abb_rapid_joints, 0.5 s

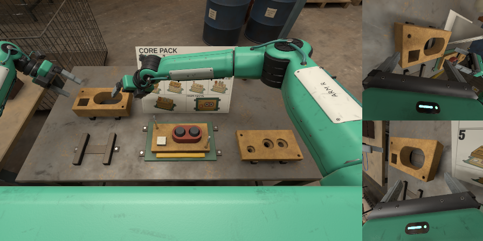R joints 83 4 -102 82 -100 37 62, 588 223 147, 16 61 -77, 39 -76 -52, 106. L joints 42 51 -25 67 -85 98 2, 626 467 151, 0 -65 -76, 1 -76 65, 110. Torso joints 743. Base. Head 0 57. Camera 127 3 670, 54 0 -84, 0 -100 0
T_ROB_R: MoveAbsJ [83.0,3.8,-102.3,82.1,-99.8,37.1,62.2], vmax, fine, tool0;
T_ROB_R: g_MoveTo 106.1;
T_ROB_L: MoveAbsJ [41.7,51.4,-25.0,66.5,-84.6,98.3,2.3], vmax, fine, tool0;
T_ROB_L: g_MoveTo 110.0;
Set_torso [742.6];
Set_base [0.0,0.0,0.0];
Set_head [0.0,57.0];

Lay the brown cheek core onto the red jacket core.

T_ROB_R: MoveAbsJ [80.9,-1.4,-100.9,75.6,-109.0,34.7,78.3], vmax, fine, tool0;
T_ROB_R: g_MoveTo 110.0;
T_ROB_L: MoveAbsJ [41.6,51.4,-25.0,66.7,-84.6,98.3,2.5], vmax, fine, tool0;
Set_head [0.0,56.9];
